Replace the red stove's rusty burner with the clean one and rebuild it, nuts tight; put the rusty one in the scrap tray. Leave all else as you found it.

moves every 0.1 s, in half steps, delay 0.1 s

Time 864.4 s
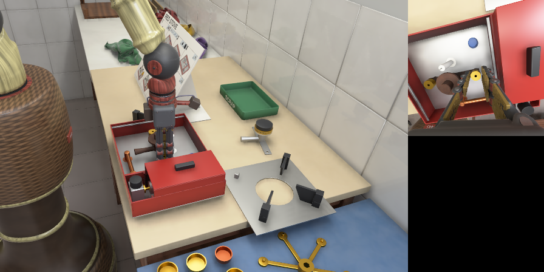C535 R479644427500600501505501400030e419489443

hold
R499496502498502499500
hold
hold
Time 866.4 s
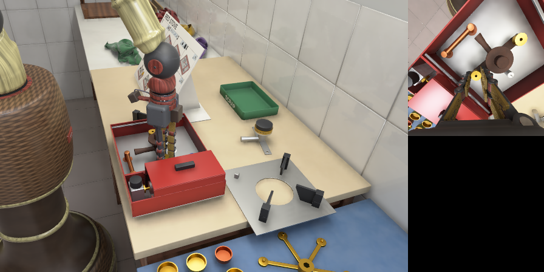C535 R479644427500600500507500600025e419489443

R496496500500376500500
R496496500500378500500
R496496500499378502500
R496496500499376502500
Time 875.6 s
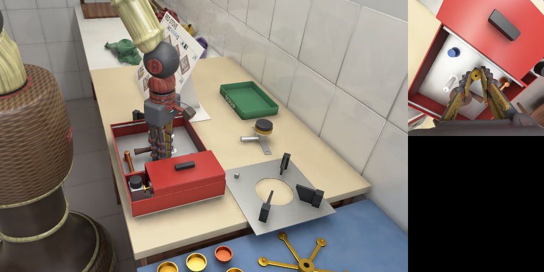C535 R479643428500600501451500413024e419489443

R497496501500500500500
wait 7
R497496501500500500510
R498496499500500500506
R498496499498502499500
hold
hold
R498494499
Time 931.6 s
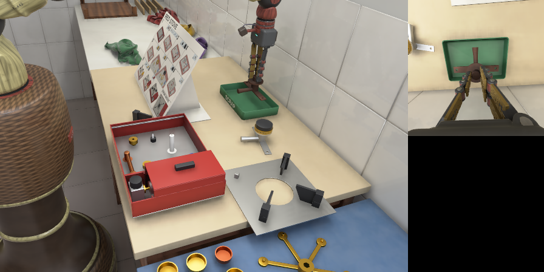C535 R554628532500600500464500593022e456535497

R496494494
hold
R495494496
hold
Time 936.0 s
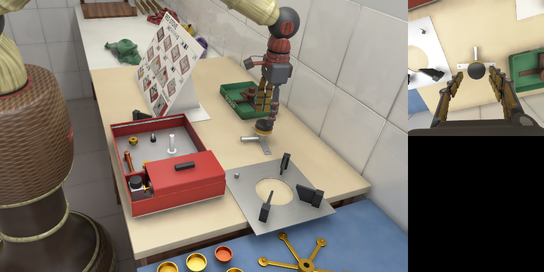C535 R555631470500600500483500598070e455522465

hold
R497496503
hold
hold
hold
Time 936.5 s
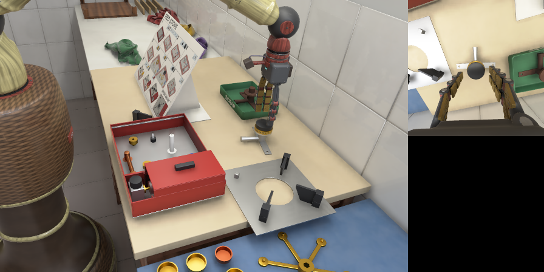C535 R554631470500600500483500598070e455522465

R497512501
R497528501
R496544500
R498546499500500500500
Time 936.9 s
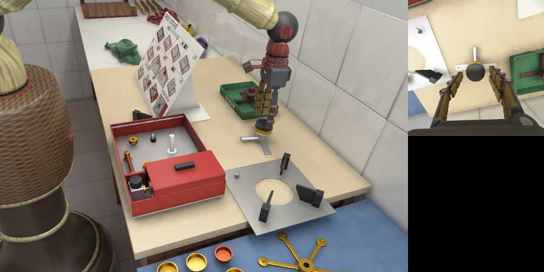C535 R554636470500600500483500598070e457525466

R496540498
R498528499
R496512498
hold
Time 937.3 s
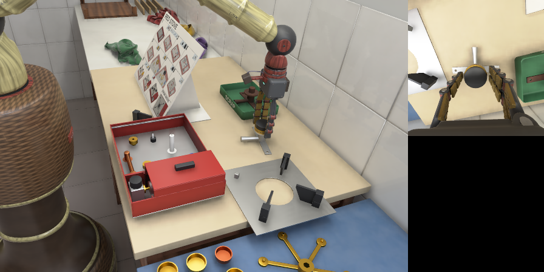C535 R554643470500600500483500598070e458529466

hold
R498494499500500500481
hold
hold
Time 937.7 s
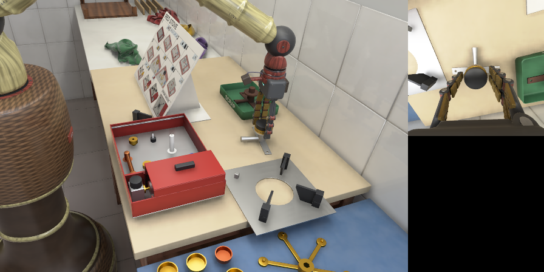C535 R554643470500600500483500598069e458530465

hold
hold
hold
hold
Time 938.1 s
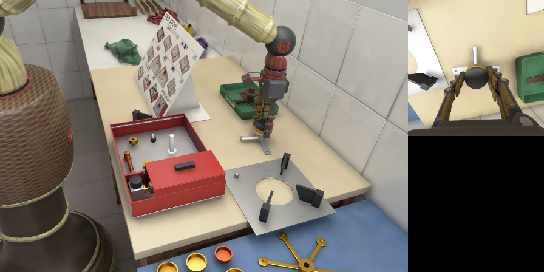C535 R554643470500600500483500598057e458530465

R497496501500500500491
hold
hold
hold
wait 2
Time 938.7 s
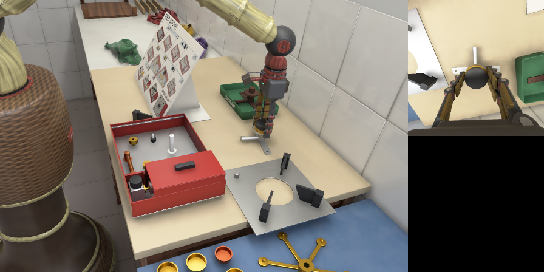C535 R554643470500600500483500598056e458530466

hold
R496476498
R495452498
R485420495
R467404490
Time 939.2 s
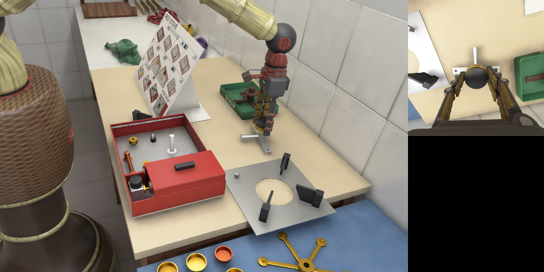C535 R554638470500600500483500598056e456524465

R444408482500496500500
R424428475500494500500
R406458470501492503500
R400476465501492503500
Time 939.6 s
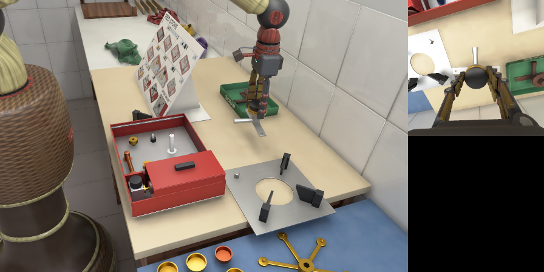C535 R542622466501600500480500598056e444504463

R394490462499492502500
R393494464499492502500
R393494466499492502500
R395496465499492502500
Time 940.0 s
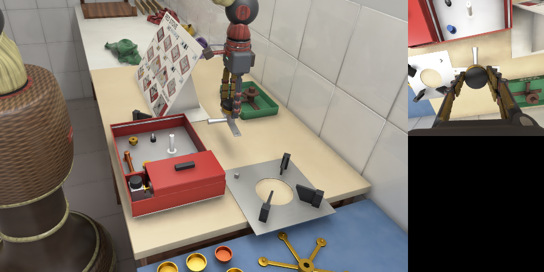C535 R520621459501600500474500597056e430491459

R395496465499492502500
R393496464500492504500
R393494464501492503500
R395494465499492502500
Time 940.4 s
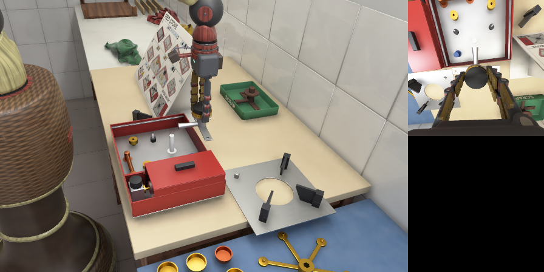C535 R498621451501600500468500595056e416482456

R394498467499492502500
R403502468499494502500
R424518475499496502500
R449536482499496502500
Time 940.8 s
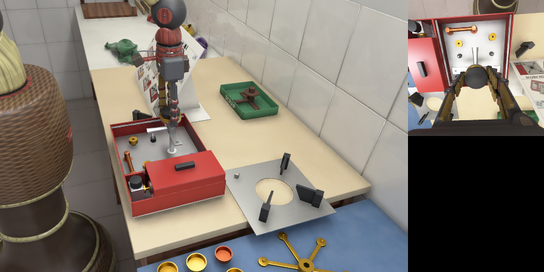C535 R480621445501600500464500593056e406477454

R475544493
R490538498
R498518499
R498502499
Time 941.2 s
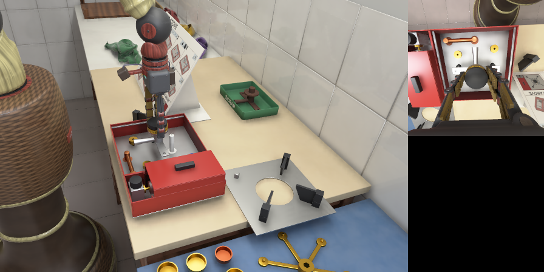C535 R473630443500600500462500593056e408479453

hold
R496494500
hold
R498500499
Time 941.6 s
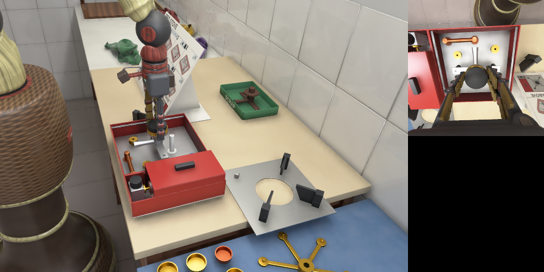C535 R473631443500600500462500593056e408479453

R498504499
R498508499
R498508499
R496508498
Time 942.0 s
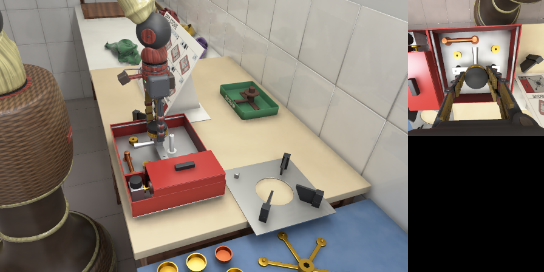C535 R473633442500600500462500593056e410480452

R496508498
R497508501
R497506501
R497506501
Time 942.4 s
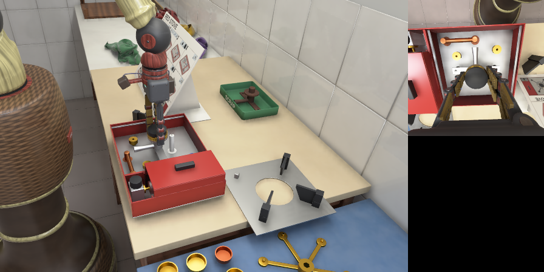C535 R473635442500600500462500593056e411482452

R498506499
R498506499
R498502499
hold
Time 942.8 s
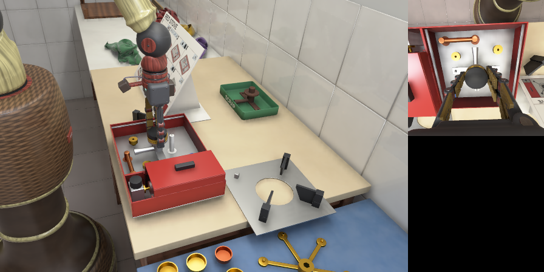C535 R473637442500600500462500593056e412483452

R497498501
hold
R497500501500500500511
hold
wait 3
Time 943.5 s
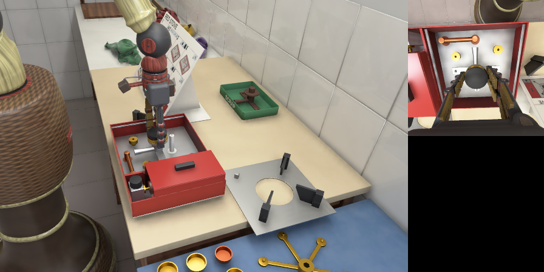C535 R473637442500600500462500593056e412483452

hold
hold
hold
hold
hold
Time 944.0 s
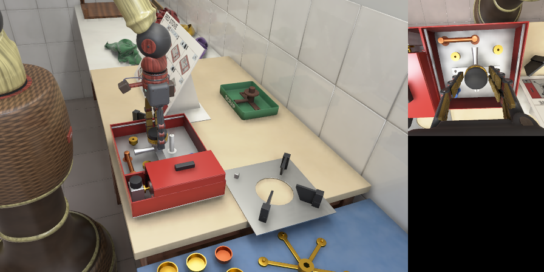C535 R473638442500600500462500593067e412483452

R500476500
R497456501500496500469
R489440504500480500500
R476444509500460500500
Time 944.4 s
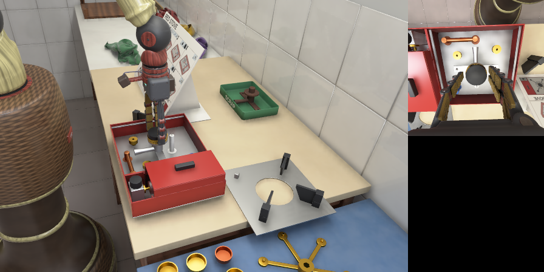C535 R472631443500600500457500590067e407479453

R467462516500432500500
R456484520499408502500
R451498522499396502500
R453498523500394500500
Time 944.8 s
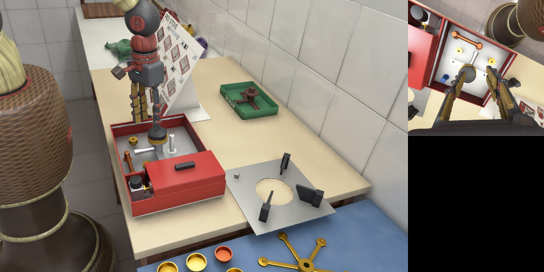C535 R464626446500600500413500550046e400474455

R452500520502394501500
R454504519502396501500
R460516517500410500500
R468528514500428500500
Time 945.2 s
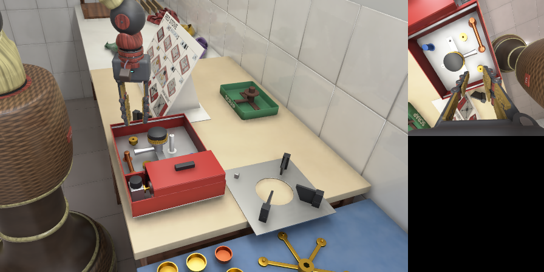C535 R455628450500600500402500480036e395473457

R479534508500458500500
R488534503
R495520502
hold
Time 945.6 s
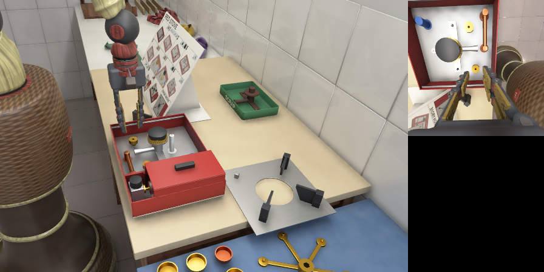C535 R453635452500600500408500462036e398476457

hold
R496496498
hold
hold
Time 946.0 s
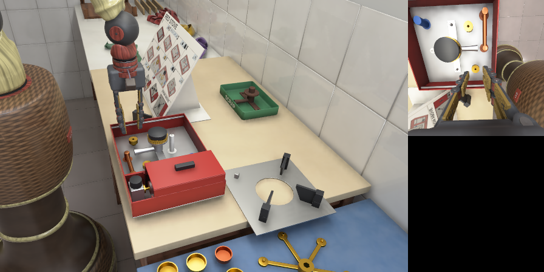C535 R452635452500600500407500462036e398476457

hold
R499498497
hold
R498498499
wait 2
R500514500
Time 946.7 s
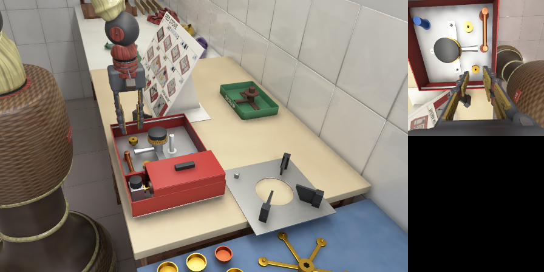C535 R453635452500600500407500462036e398476457

R500532500
R499546502
R502548501
R497542501
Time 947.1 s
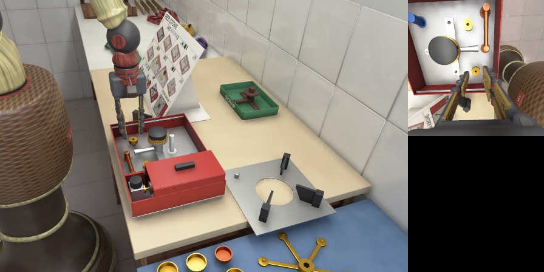C535 R453641452500600500407500462036e404479456

R496530498
R498514499
R496504498500500500500
hold
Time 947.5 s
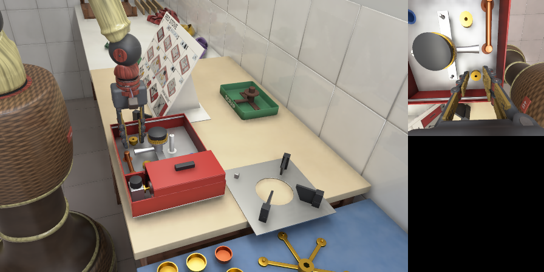C535 R453648452500600500407500462036e409484456

R498496499500500500480
hold
hold
hold
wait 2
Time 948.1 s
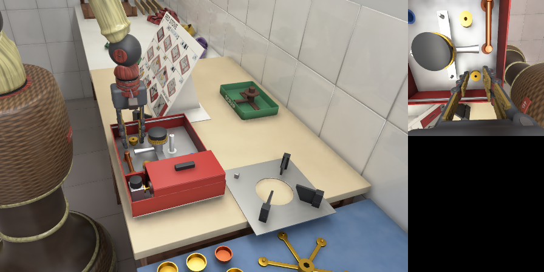C535 R453648452500600500407500462032e409484456

hold
hold
hold
hold
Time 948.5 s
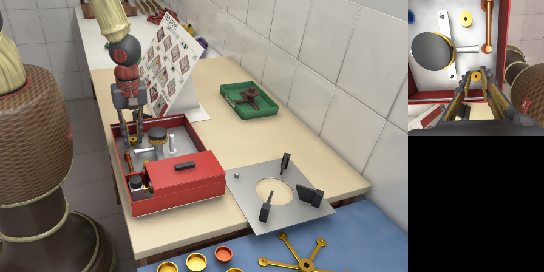C535 R453648452500600500407500462024e409484456

hold
hold
R500476500
R500456500500498500500
R507446503500488500500
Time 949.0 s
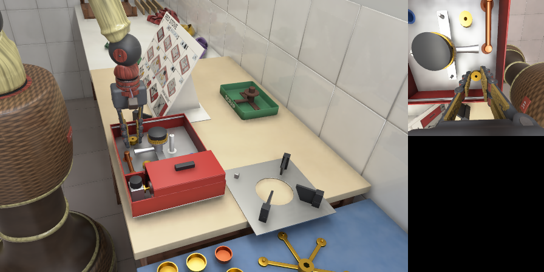C535 R453646452500600500408500462024e406481456

R518452508500470500500
R535466515500440500500
R547482518500412500500
R550494520500404500500
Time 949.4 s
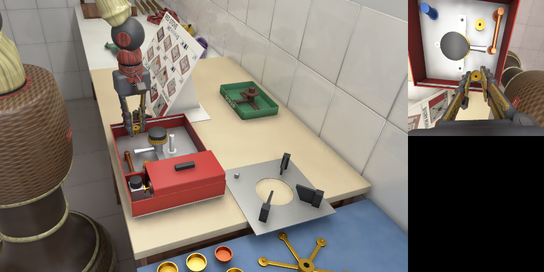C535 R458637454500600500424500435024e405479458

R547500518502412501500
R531506514503438499500
R516512507501464498500
R504510502
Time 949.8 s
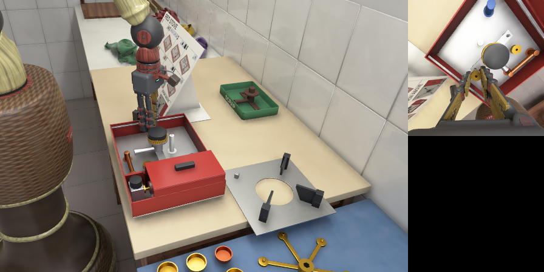C535 R467639458499600500468500405024e410482459

R500502500501496498500
hold
R496496498500500500500
hold
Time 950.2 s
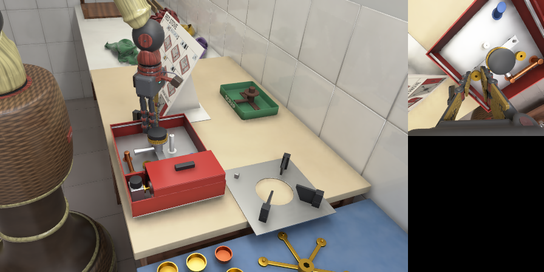C535 R467640458500600500472500404024e410482459

hold
hold
R498500499
R498502499
R498506499
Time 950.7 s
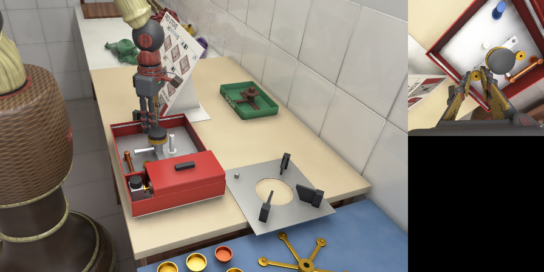C535 R467640458500600500472500404024e411482459

R498508499
R498508499
R498508499
R498508499
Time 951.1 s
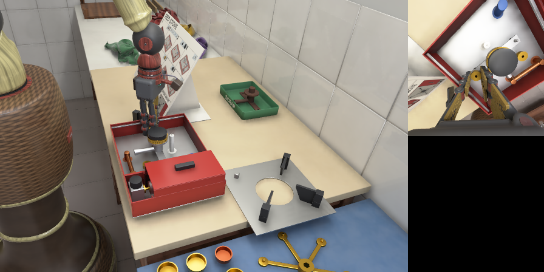C535 R467643458500600500472500404024e412484459

hold
hold
R498498499500550500500
R498498499500600500500
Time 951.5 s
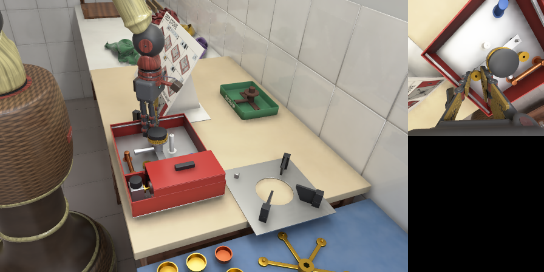C535 R467643458500600500460500408024e413484459

R498498499500622500500
R498498499500622500500
R498498499500622500500
R498498499500624500500
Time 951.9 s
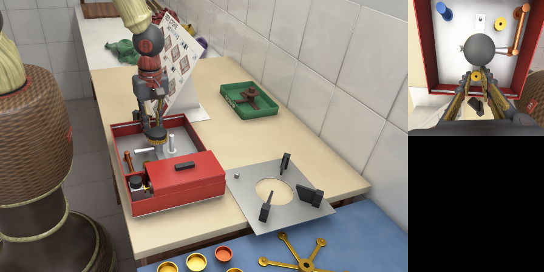C535 R467643457500600500404500472024e413484459

R498498499500624500500
R500498500500624500500
R500498500500624500500
R500498500500624500500
